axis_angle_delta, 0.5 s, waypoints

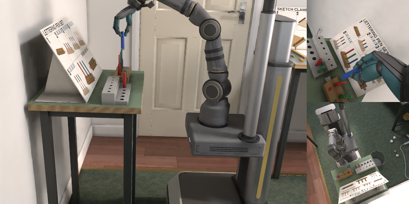R 475 -8 217, 1 0 -100, 93 37 1, 7, tips 13 30 104, 18 52 105, 4 48 105. Base. Camera 371 1404 472, -2 -93 -37, -100 1 4

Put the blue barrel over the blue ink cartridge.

position: 1.4 -13.4 -0.7; rotation: -0.09 0.12 0.99 2.7; gripper: 0.0; thumb: 0.0 0.8 -0.2; index: -0.1 -0.6 -0.2; middle: 0.0 -0.3 -0.1
